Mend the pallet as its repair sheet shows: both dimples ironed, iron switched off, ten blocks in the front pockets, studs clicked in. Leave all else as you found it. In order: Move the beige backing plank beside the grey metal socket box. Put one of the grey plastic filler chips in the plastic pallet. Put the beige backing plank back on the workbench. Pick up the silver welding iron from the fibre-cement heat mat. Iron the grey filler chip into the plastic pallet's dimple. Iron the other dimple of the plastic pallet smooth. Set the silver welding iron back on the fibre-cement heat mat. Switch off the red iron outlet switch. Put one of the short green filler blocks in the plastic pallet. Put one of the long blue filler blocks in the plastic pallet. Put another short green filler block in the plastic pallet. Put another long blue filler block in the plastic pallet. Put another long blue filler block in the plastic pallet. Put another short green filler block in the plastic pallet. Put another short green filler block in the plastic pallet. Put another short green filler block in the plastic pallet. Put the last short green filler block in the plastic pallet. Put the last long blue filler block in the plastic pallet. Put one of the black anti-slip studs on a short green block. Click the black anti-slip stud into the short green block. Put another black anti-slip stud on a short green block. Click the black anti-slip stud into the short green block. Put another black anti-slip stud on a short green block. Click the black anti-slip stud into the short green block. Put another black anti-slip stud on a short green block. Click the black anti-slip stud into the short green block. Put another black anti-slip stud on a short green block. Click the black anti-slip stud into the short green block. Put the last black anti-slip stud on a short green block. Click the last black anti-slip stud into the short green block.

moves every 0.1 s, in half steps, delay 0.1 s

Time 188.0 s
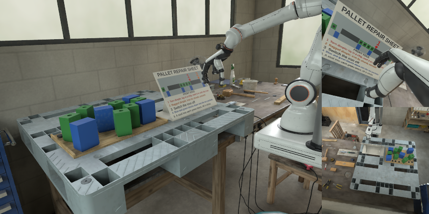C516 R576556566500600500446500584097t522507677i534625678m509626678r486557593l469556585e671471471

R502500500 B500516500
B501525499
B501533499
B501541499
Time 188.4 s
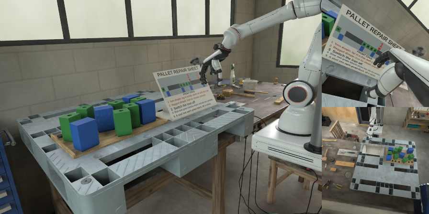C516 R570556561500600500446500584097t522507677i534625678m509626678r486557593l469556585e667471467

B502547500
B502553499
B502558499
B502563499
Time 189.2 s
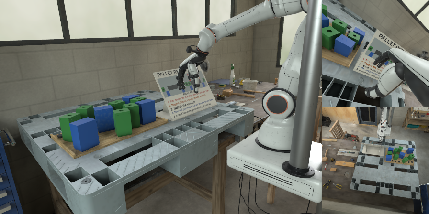C516 R532556529500600500447500585097t522507677i534625678m509626678r486557593l469556585e630471436

B502571498
B502568499
B502565499
B502561499
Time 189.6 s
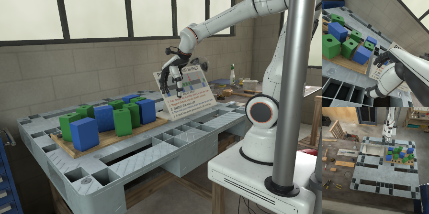C516 R509556510500600500447500585097t522507677i534625678m509626678r486557593l469556585e606471416

B502557499
B502552499
B501545499
B501537499
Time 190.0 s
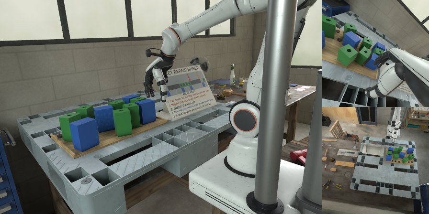C516 R489556493500600500447500585097t522507677i534625678m509626678r486557593l469556585e583471397

B501530500
B501522500
B500513500
hold
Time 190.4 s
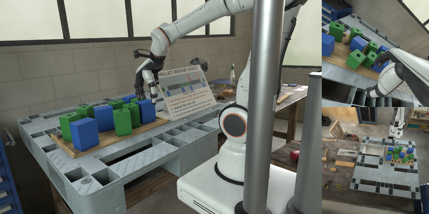C516 R482556487500600500448500585097t522507677i534625678m509626678r486557593l469556585e576471392

hold
hold
hold
R496500500t500499500m500499500
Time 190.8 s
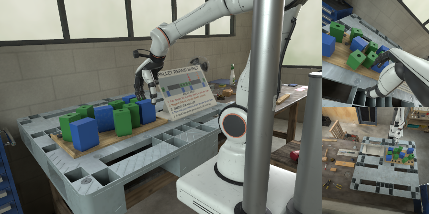C516 R482556487500600500447500585097t522507677i534625678m509626678r486557593l469556585e576471391

R480502503500504500500t500503500i500496500m500495500
R456504507500508500500
R430510510500510500500i500496500m500496500
R414512513500512500500t500503500
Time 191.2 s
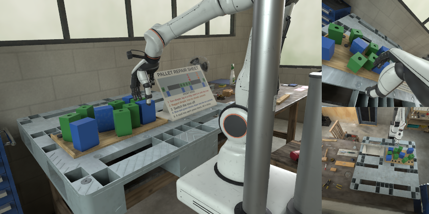C516 R475556488500600500451500587091t522510677i534622678m509621678r486557593l469556585e573470394

R406512513500514500500t499500500
R408510513500514502500t500507500i499496500m500496500r500501498l501500498
R430508510500510502500t500499500i499500500m500499500r500500501l501500500
R454504505502506502500t500506500i500497500m500497500r500500499l501500499
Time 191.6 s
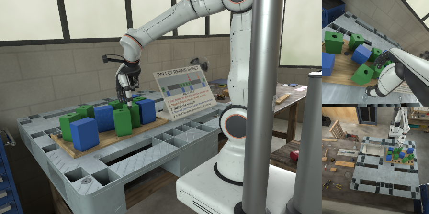C516 R455559491501600499460501592084t522514677i533618678m509618678r486557592l470556584e558468407

R476500503502504502500t500499500i500502500m500502500r500500501l500500501
R488500500
Ri500502500
hold
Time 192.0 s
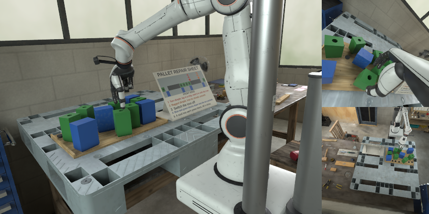C516 R450560491501600500462500593085t522514677i533620678m509620678r486557593l470556584e552469411

hold
hold
hold
R504498500
